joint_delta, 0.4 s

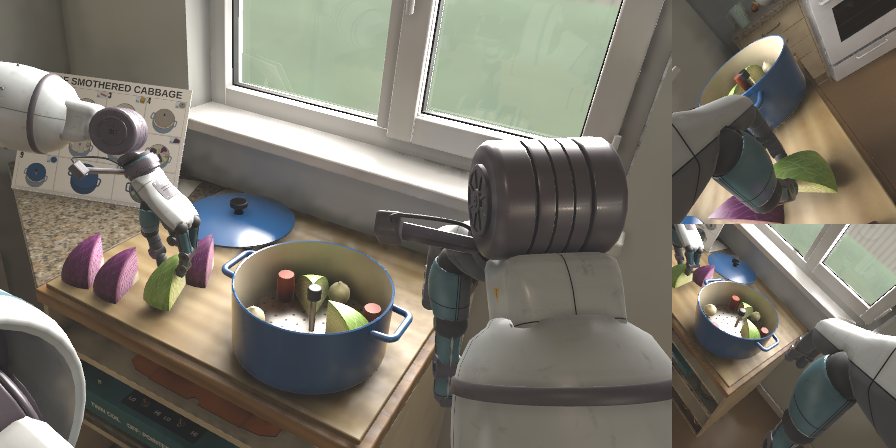R joints 35 67 44 131 -86 105 -170, 450 -453 295, 0 0 -100, 92 39 1, 119, tips 21 -14 152, 30 130 154, 6 130 154. L joints 131 53 -106 116 112 -48 -33, 620 87 89, 0 0 -100, -7 100 0, 9, tips 21 -36 153, 23 -77 155, 9 -55 80. Torso joints 390. Base. Camera -23 -551 672, 79 39 -48, 48 -87 9

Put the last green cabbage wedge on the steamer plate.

R498497499500497500498500t500500500i500500500m500500500 L544444549474576437486491t501486496i502514496m500499499 T502 B500500500
